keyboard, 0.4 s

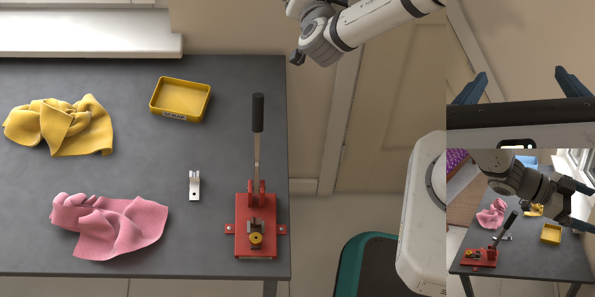R 158 1050 1093, 0 32 95, -94 -33 12, 107. Camera 1426, -2 83 56, 100 2 0

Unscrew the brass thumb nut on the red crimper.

> d2 f34 s61 k9 e11 j10 x14
